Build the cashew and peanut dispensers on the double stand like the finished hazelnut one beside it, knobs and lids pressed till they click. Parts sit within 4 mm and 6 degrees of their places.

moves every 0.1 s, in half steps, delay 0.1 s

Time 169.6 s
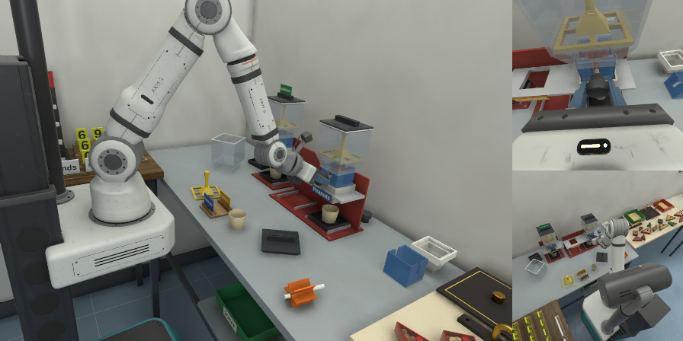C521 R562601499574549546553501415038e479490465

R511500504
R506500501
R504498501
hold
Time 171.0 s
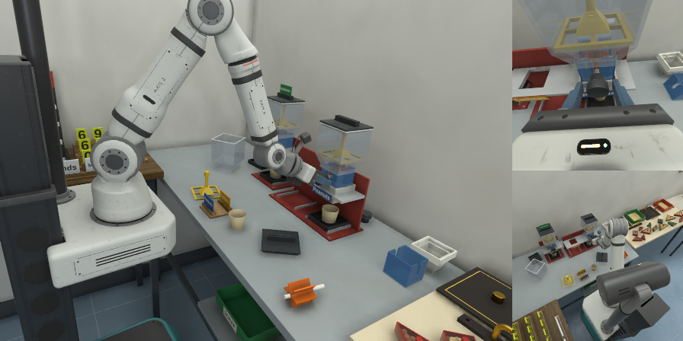C521 R562601499574548547553500415055e479490465

R449486476498502502500
R434488481493504507500
R413492502480500515500
R397496529468492524500
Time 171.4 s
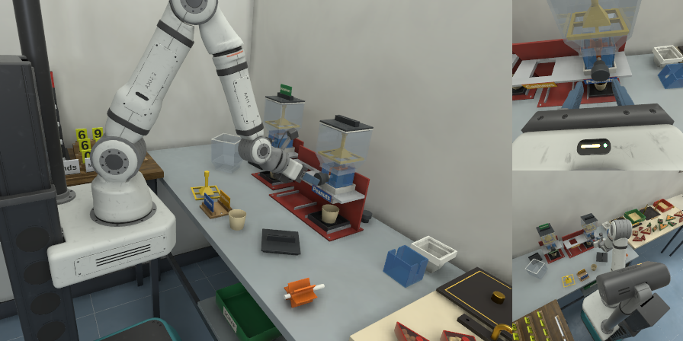C521 R550599495573552544552499415055e470485463

R395502552460486527500
R397506562456480530500
R398508570457476534500
R399508572458474538500
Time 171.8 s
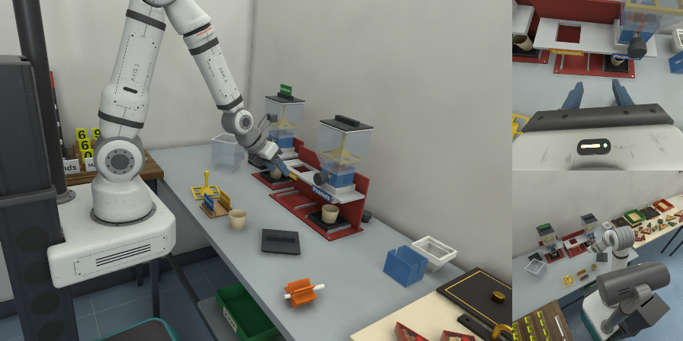C521 R527599505556577532563486424055e449477466

R399510574460472541500
R398512578461470545500
R396512578463470547500
R403508571467472546500
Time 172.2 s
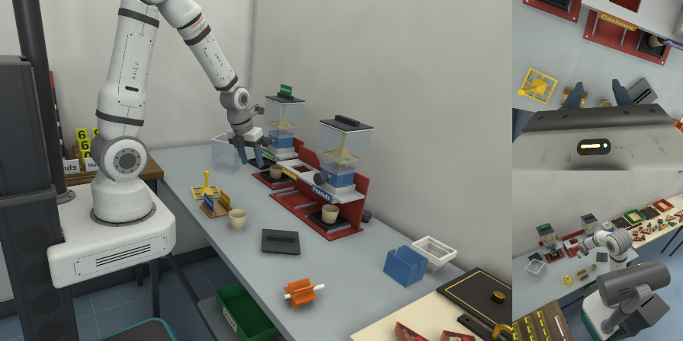C521 R505601521524596514581488443055e443477470

R421506560476474537500
R439504549486478523500
R459502535494486513500
R477500522497492507500
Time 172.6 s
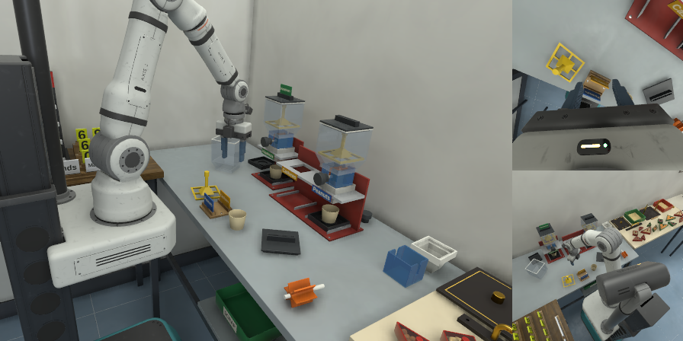C521 R490602532501600500591499459055e446479480

R491502510
hold
hold
hold
B500500502
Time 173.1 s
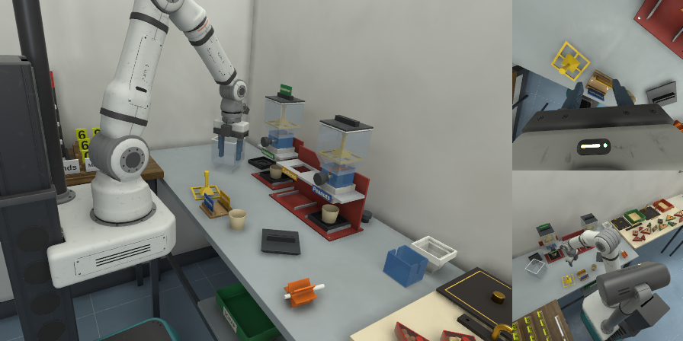C521 R488602534499600499592500461055e446480482

B500500509
B500500520
R498498500 B500500534
R498500502 B500500547
R498500502 B500501559
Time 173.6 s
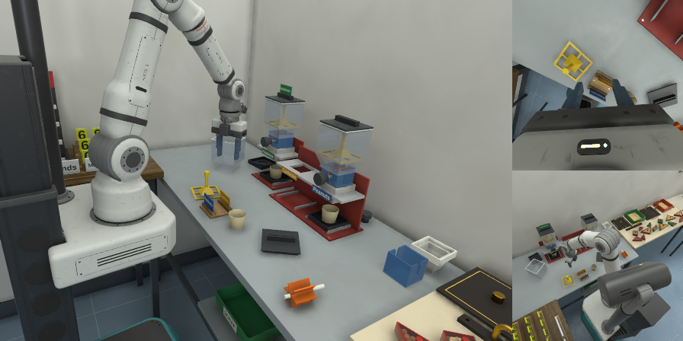C521 R485602536499600499593501464055e445480483

B500501571
B501502583
R498500500 B502503593
R498502502 B502503601
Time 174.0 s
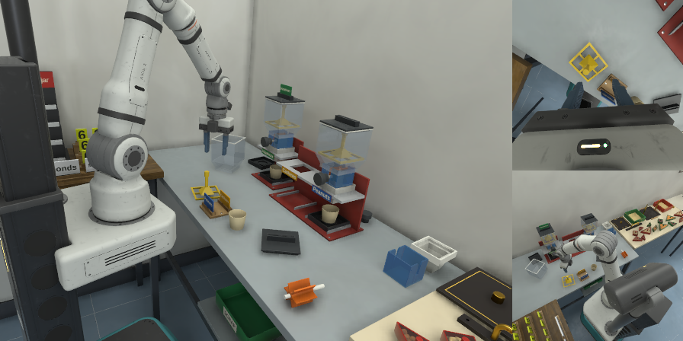C521 R472602545499600499597501477055e440480486

R498500500 B501504607
B502506609
B501506612
B501507613
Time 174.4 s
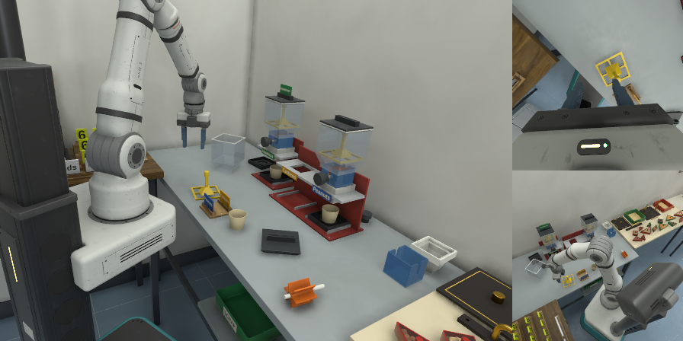C521 R450602555500600499600500499055e432480491

B502511609
B503512602
B500510598
B503514589
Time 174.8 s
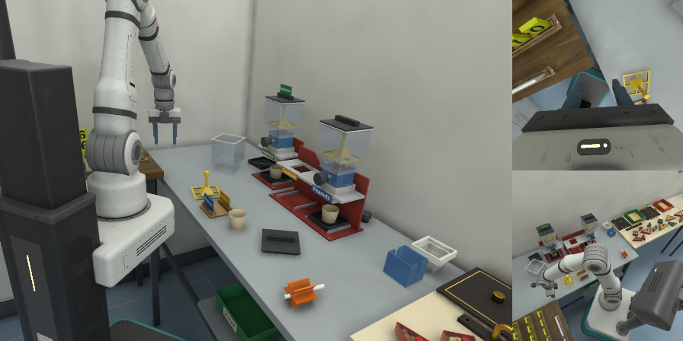C521 R423603561500600498597500524055e422480493

B504516578
B502513569
R507494493 B503516559
B504518541
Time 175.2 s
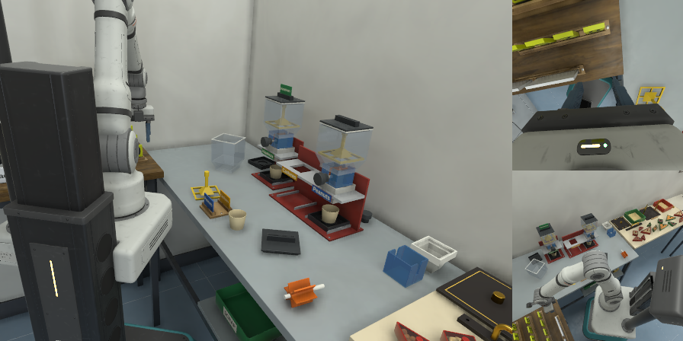C521 R400602558500600499589501545055e413480493

R499504506 B502516527
B501516520
R500500500 B499517510
B493517505
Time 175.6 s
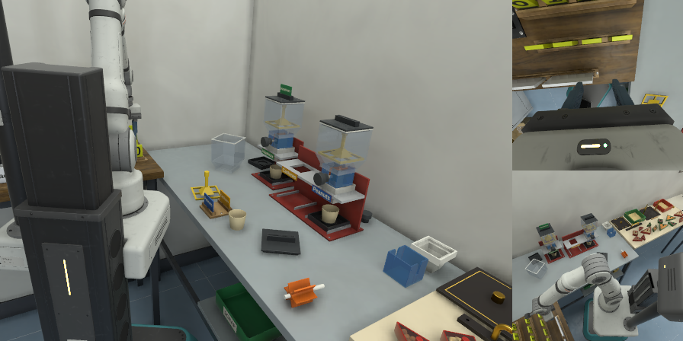C521 R390602558500600499585500553055e408480495

B483517504
B471516508
R500498498 B461515514
B453514516
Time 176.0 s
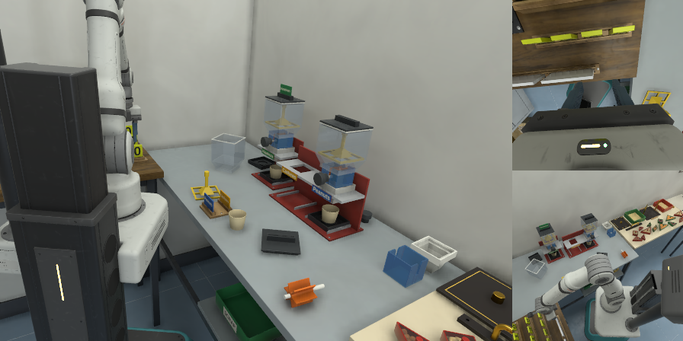C521 R392602553500600499586501551055e409480488

B448513517
B445512518
B446511518
B449510518
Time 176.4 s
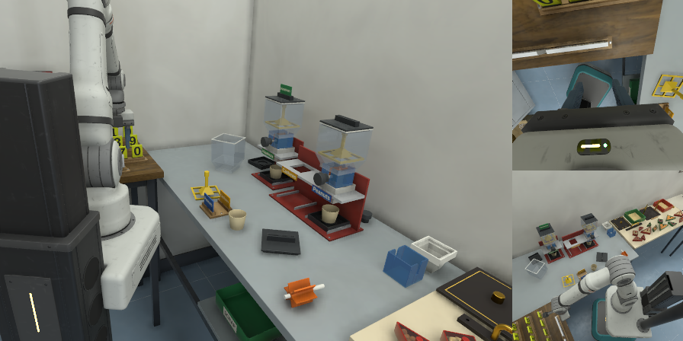C521 R392602533500600499586501551055e409480468

B455510517
B464509517
R500502502 B474509518
B486509519
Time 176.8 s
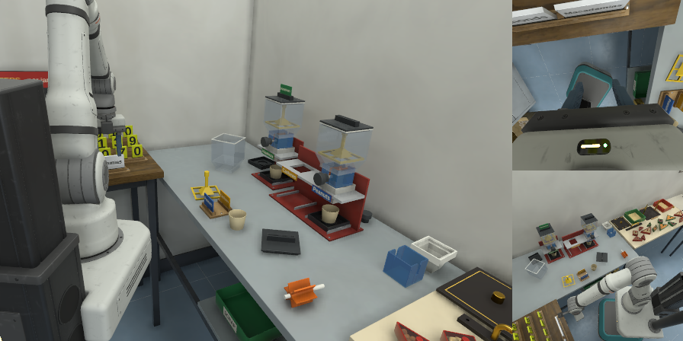C521 R392602514500600499586500550055e409480450

B494509515
B497509502
B498509487
B498509471
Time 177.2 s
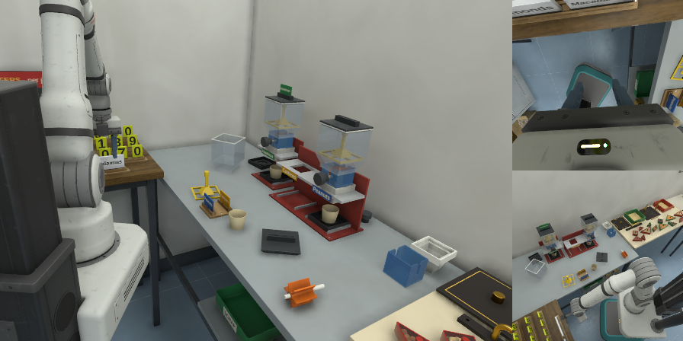C521 R390602511500600499586500552055e408480447

B498509453
R502500500 B498509439
R502500500 B497508428
R502500500 B497508418
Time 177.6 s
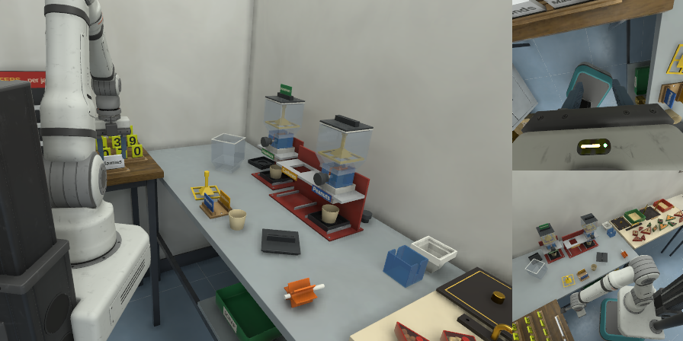C521 R399602513500600499589500545055e411480447

B498507410
R502500500 B498506403
B499505395
R502500502500502500500 B499504388
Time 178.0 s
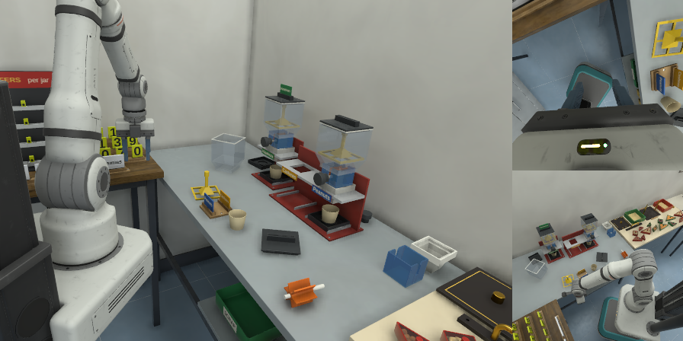C521 R418602514500600499596500528055e419480447

B499503387
B500501386
B501500387
B501499386
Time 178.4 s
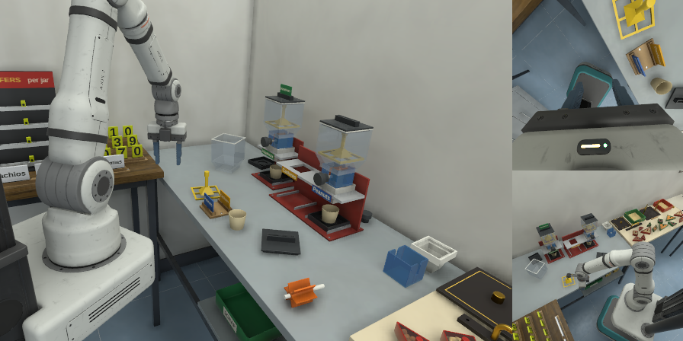C521 R444602510500600499600501504055e429480445

B501498390
B501496395
B502495400
B502494408
